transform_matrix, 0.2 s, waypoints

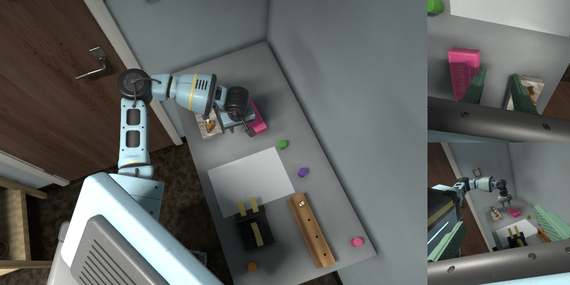R 379 -50 442, -15 99 -7, 99 15 -2, 110. L 289 592 135, -2 2 -100, -93 -37 1, 39. Base. Camera 365 127 1171, -14 36 -92, 99 11 -11
right matrix: 0.010 0.988 -0.153 0.379 0.073 0.152 0.986 -0.050 0.997 -0.021 -0.071 0.442; gripper: 0.110
left matrix: 0.365 -0.931 -0.016 0.289 -0.931 -0.366 0.017 0.592 -0.022 0.009 -1.000 0.135; gripper: 0.039
base: 0.000 0.000 0.000

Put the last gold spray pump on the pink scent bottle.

right matrix: 0.010 0.988 -0.153 0.379 0.073 0.152 0.986 -0.050 0.997 -0.021 -0.070 0.442
left matrix: 0.507 -0.862 -0.007 0.337 -0.862 -0.507 0.017 0.553 -0.019 -0.003 -1.000 0.136; gripper: 0.043
